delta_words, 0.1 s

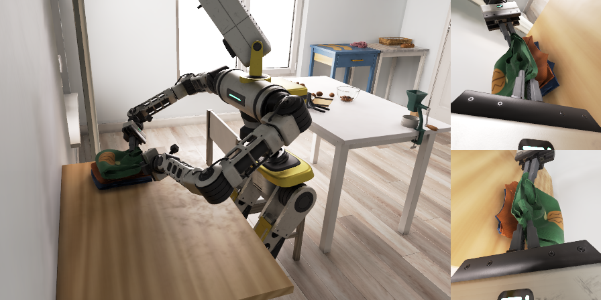R -356 646 1423, 11 40 -91, -43 -81 -41, 7. L -286 647 1290, -56 41 72, 45 88 -15, 7. Base. Camera 710, 1 41 91, 100 -3 0

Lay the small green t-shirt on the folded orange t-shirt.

R away 1 tipaway 0 close 2 L near 1 tipaway 0 close 3
